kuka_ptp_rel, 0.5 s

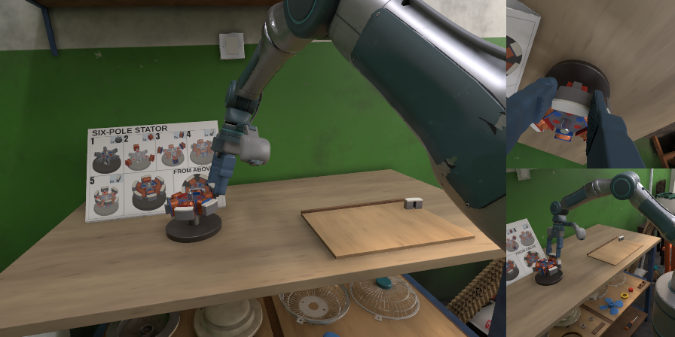R joints -15 43 72 21 68 -103, 644 254 104, -11 32 -94, -94 -33 0, 43. Torso joints 47. Base. Camera -37 245 344, 96 -12 -27, -14 -99 -5

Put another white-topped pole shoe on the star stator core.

PTP_REL {A1 0.08, A2 0.99, A3 1.75, A4 0.67, A5 -2.76, A6 -1.41}
GRIP(33.4)
